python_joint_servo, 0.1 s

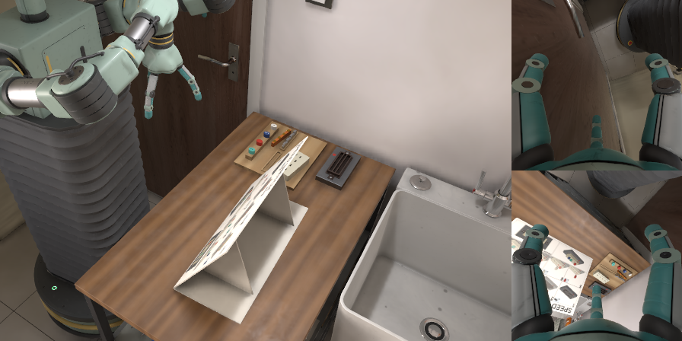R joints 108 10 -77 104 -113 125 144, 381 23 1176, 0 0 -100, 0 100 0, 142, tips 0 -82 147, 71 41 147, -71 41 147. L joints 106 12 60 131 18 122 78, 158 479 1162, 0 0 -100, 0 -100 0, 142, tips 0 82 147, 71 -41 147, -71 -41 147. Torso joints 409. Base. Camera 935 -784 1853, -24 67 -70, 92 39 6
right.servo_j([1.884, 0.178, -1.352, 1.810, -1.966, 2.182, 2.507])
right.gripper.move(0.142)
right.move_thumb(0.000, -0.082, 0.147)
right.move_index(0.071, 0.041, 0.147)
right.move_middle(-0.071, 0.041, 0.147)
left.servo_j([1.846, 0.201, 1.047, 2.293, 0.317, 2.137, 1.368])
left.gripper.move(0.142)
left.move_thumb(0.000, 0.082, 0.147)
left.move_index(0.071, -0.041, 0.147)
left.move_middle(-0.071, -0.041, 0.147)
torso.move(0.409)
base.move(0.000, 0.000, 0.000)

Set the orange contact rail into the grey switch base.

right.servo_j([1.883, 0.181, -1.353, 1.808, -1.966, 2.181, 2.503])
left.servo_j([1.845, 0.195, 1.044, 2.292, 0.313, 2.140, 1.371])
base.move(0.003, 0.001, -0.072)
